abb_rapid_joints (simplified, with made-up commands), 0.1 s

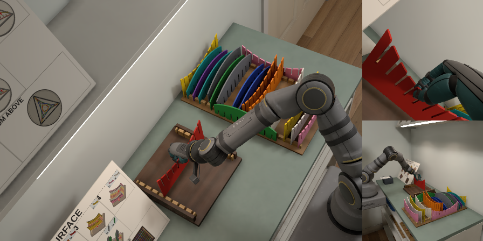R joints 32 46 59 108 -113 41 97, 577 115 125, 19 -3 -98, 98 -2 19, 0, tips 12 32 104, 17 44 106, 3 45 105. Torso joints 580. Base. Camera 10 623 1453, 40 -40 -83, -83 -55 -14
MoveAbsJ [31.7,46.1,58.5,108.3,-113.0,41.0,96.8], v10, fine, tool0;
g_MoveTo 0.0;
Set_thumb [12.0,32.5,104.2];
Set_index [16.9,44.0,105.8];
Set_middle [3.4,45.1,105.3];
Set_torso [579.7];
Set_base [0.0,0.0,0.0];

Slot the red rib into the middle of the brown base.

MoveAbsJ [31.4,46.7,58.0,108.6,-114.4,41.2,97.9], v30, fine, tool0;
Set_thumb [14.0,44.5,99.2];
Set_index [16.6,35.2,102.4];
Set_middle [3.7,41.3,103.4];
Set_base [0.1,0.0,0.0];
